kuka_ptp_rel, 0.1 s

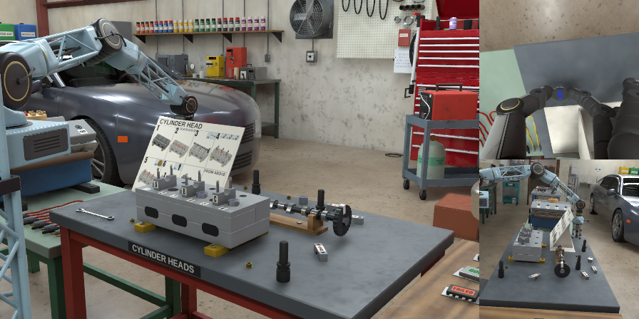R joints -11 75 -26 57 31 54 98, 936 -6 31, 0 0 -100, -40 -92 0, 24, tips 0 -23 175, 30 117 163, 0 24 177, -30 117 163. Torso joints 610. Camera -809 -1011 524, 89 39 -21, 40 -92 0

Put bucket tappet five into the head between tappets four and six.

PTP_REL {A1 -0.04, A2 -0.28, A3 -0.04, A4 0.12, A5 -0.07, A6 0.17, A7 0.01}
GRIP(9.4)
SET_index({index_x 0.0, index_y -1.8, index_z 1.6})
SET_ring({ring_x 0.0, ring_y -1.8, ring_z 1.6})
